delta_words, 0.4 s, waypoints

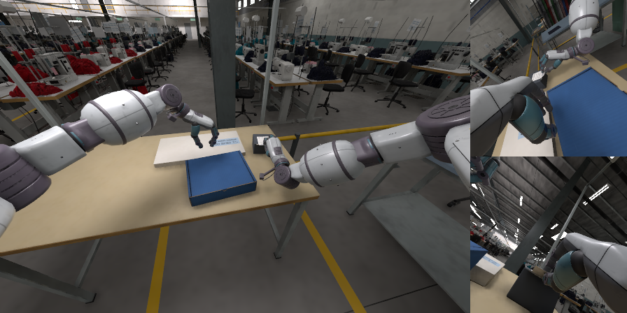R 170 488 696, -8 48 87, -6 -88 48, 0, tips 22 49 152, 29 66 153, 6 66 154. L -137 421 611, 0 100 0, -93 0 -37, 30, tips 21 -32 153, 30 -83 155, 6 -84 154. Base. Camera 579, 0 63 77, 100 0 0

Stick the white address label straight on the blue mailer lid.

R up 8 near 6 tipaway 2t501506498i500495498m500497499 L down 1 away 1t500500500i500500500m500500500 B501500500
